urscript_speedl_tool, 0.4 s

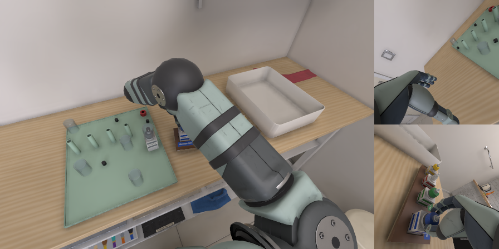R -10 498 434, 0 100 -1, 95 0 -33, 26, tips 12 20 105, 21 58 105, 6 58 105, -9 36 48. L -492 395 82, 0 100 0, 54 0 -84, 81, tips 13 10 103, 18 -89 104, 3 -89 105, -11 -90 102. Base. Head -33 48. Camera 598, 0 75 66, 100 0 0

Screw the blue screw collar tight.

speedl(in_tool([-0.001, 0.002, -0.002, -0.02, -0.01, -1.93]), a=5) # right
rq_move(140) # right
set_thumb([0.000, -0.013, 0.000]) # right
set_index([-0.003, 0.012, 0.000]) # right
set_middle([0.000, 0.013, 0.000]) # right
set_ring([0.000, -0.003, 0.011]) # right
speedl(in_tool([0.000, 0.001, 0.000, 0.00, 0.00, 0.00]), a=5) # left
rq_move(0) # left
set_thumb([0.000, 0.000, 0.000]) # left
set_index([0.000, 0.000, 0.000]) # left
set_middle([0.000, 0.000, 0.000]) # left
set_ring([0.000, 0.000, 0.000]) # left
set_base([0.000, 0.000, 0.000])
set_head([0.00, 0.00])
